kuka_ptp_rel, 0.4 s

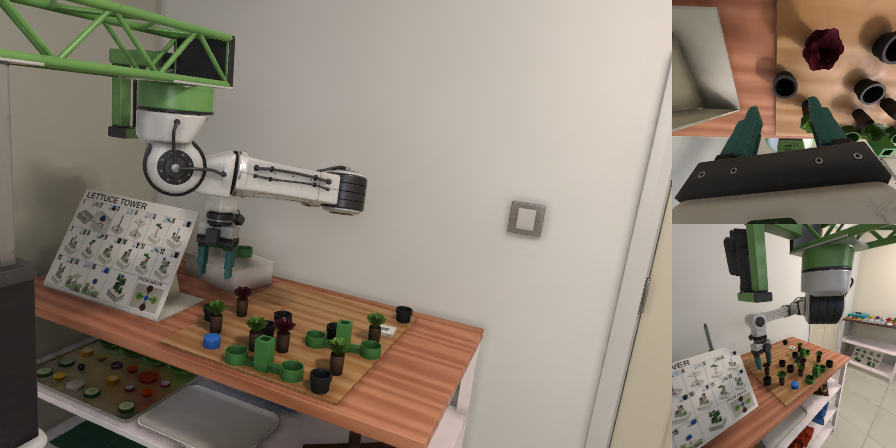R joints 46 84 -102 130 -97 86 72, 585 86 136, -11 -2 -99, 23 -97 -1, 61. Torso joints 498. Base. Camera -458 -707 570, 89 40 -21, 43 -90 10

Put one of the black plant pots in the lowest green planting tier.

PTP_REL {A1 -0.45, A2 -3.38, A3 -6.11, A4 -3.93, A5 -3.32, A6 -2.02, A7 -3.74}
